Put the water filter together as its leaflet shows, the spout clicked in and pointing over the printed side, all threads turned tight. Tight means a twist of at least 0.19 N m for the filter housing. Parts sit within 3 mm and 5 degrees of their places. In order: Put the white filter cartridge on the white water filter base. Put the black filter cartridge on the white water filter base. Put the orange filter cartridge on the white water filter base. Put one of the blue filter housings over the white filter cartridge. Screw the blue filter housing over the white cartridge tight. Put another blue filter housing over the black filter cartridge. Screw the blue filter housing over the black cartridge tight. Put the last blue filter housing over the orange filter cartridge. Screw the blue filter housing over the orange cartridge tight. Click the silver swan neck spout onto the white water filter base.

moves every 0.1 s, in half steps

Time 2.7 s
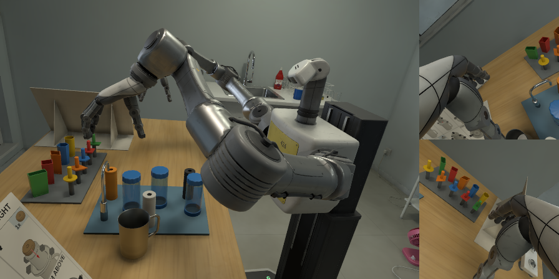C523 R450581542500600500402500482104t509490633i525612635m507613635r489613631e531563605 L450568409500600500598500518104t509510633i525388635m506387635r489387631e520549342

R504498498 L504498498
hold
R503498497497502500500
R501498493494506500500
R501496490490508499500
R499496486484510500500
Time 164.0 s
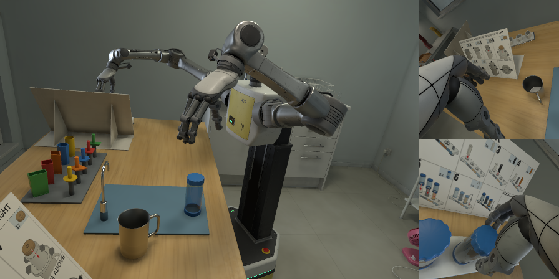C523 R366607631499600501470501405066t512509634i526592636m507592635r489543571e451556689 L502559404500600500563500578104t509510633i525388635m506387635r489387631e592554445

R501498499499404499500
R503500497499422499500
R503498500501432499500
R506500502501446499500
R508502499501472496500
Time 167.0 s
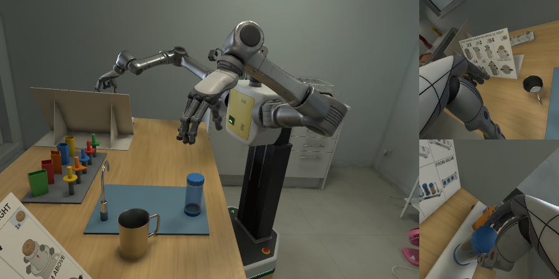C523 R366608630501600499401501487048t513520634i527584636m507584635r489545561e456552695 L502559403500600500563500578104t509510633i525388635m506387635r489387631e592554445

R501498501501568501500t501516497
R501498501503552500500t501516497e476492457
R503498503501548499500t501517497
R503498503501546499500t501517497m500491498
R503498503501546499500t501517497
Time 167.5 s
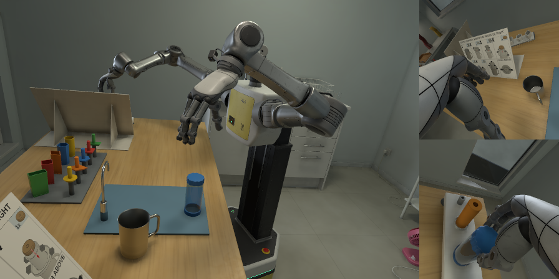C523 R366608630500600499413501550048t513519634i527583635m507583635r489547560e451550685 L502559403500600500563500578104t509510633i525388635m506387635r489387631e592554445

R503498503503540500500t501517497i498491499
R503498503503526500500t501517497
R503498503500518500500t501517497
R502498504500518500500t501517498e490496475
R502498504500518500500t501517498
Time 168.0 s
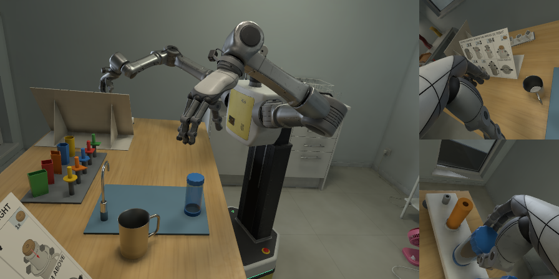C523 R366608630500600499428500570048t513518634i527583635m507583635r489547560e447550678 L502559403500600500563500578104t509510633i525388635m506387635r489387631e592554445

R503498503500518500500t501518497
R501498501500516500500t501518497
R501500501500516500500t501518497e491494474
R503498503500518500500t501518497
R501498501500496500500t501518497
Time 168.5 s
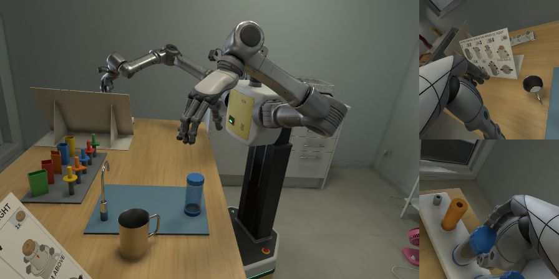C523 R367608630500600499439500579048t513518634i527583635m507582635r489547560e446548674 L502559403500600500563500578104t509510633i525388635m506387635r489387631e592554445

Rt501518497
Rt501518496m500493498
Rt501518497
Rt501518497
R500498500500504500500t501518497
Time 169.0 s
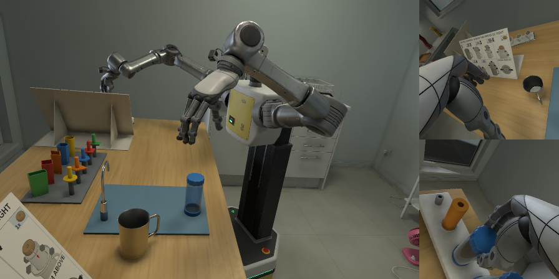C523 R366608630500600500436500577048t513518634i526583636m506582635r489547560e447548675 L502559403500600500563500578104t509510633i525388635m506387635r489387631e592554445

R500498500500520500500t501518497
R500500500500534500500t501518497
R501500499500540500500t501518497
R500500500500542500500t501518497
R500500500500544500500t501518497
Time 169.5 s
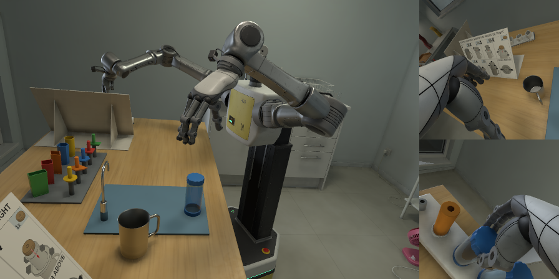C523 R366608630499600499463500593048t513518634i527582635m507583635r489547560e443549667 L502559403500600500563500578104t509510633i525388635m506387635r489387631e592554445

R503498500500544500500t501518497m499491498
R504500501500542500500t501518497
R503500503500540500500t501518497e487504448
R501500501500524500500t501518497
Rt501518497
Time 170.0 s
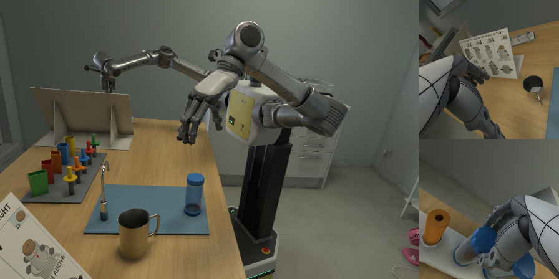C523 R366608630499600499491500600048t513518634i527582636m507583635r489547560e441550658 L502559403500600500563500578104t509510633i525388635m506387635r489387631e592554445

Rt501518497
Rt501518497
Rt501513498i498494499m500494499
Rt500504500i500498500m500498500
R503498503500500500500t500499500i500501500m500501500
hold
R503500503500498500500t500499500i499501500
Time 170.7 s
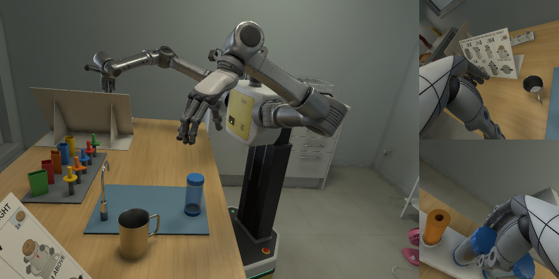C523 R366608630499600500490500600052t513517634i527584636m507585635r489547560e441550658 L502559403500600500563500578104t509510633i525388635m506387635r489387631e592554445

Rm500501500
R501494501500498500500t500497500i500503500m500503500
R501472501500502500500t499494500i500508500m500507500r500498504e503484481
R503446500t499492500i499510500m500509500r500499505e507466474
R504414498500490500500i499506500m500506500r500499506e517448478
